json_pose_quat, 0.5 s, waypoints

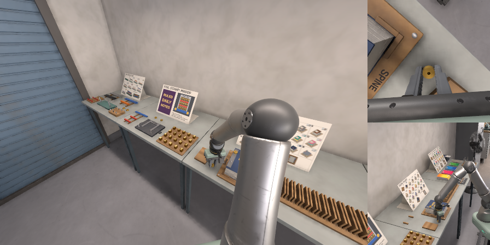R 464 -108 23, 0 0 -100, -3 100 0, 21. Base. Head -9 34. Camera 20 137 653, 82 -12 -56, -15 -99 0
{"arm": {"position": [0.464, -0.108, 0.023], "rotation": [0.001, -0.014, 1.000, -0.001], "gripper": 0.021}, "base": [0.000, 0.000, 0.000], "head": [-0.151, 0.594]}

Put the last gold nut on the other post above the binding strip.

{"arm": {"position": [0.463, -0.110, 0.082], "rotation": [-0.001, -0.327, 0.945, -0.001], "gripper": 0.009}}
